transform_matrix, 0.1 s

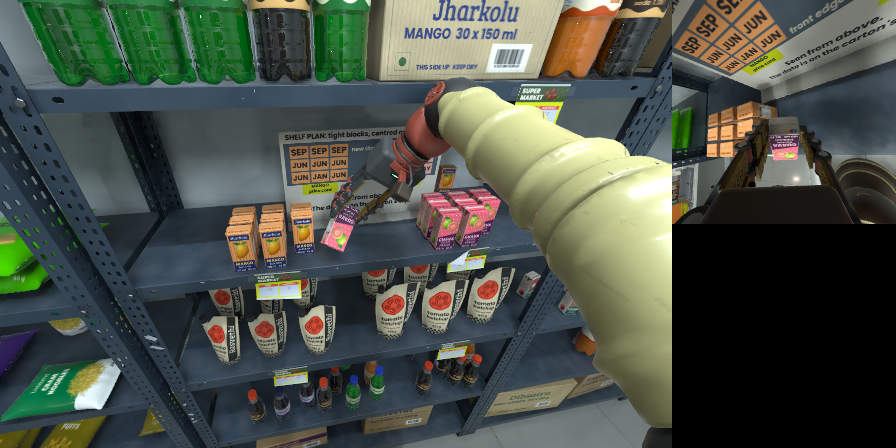R 561 60 109, 42 45 -79, -6 -86 -51, 45. Base. Head -10 32. Camera 63 176 397, 83 -15 -53, -17 -98 0
matrix: 0.906 -0.062 0.419 0.561 -0.265 -0.855 0.445 0.060 0.331 -0.514 -0.791 0.109; gripper: 0.045
base: 0.000 0.000 0.000
head: -0.174 0.559

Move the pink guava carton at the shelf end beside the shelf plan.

matrix: 0.894 -0.194 0.404 0.562 -0.388 -0.786 0.481 0.051 0.225 -0.587 -0.778 0.102; gripper: 0.036
head: -0.176 0.561
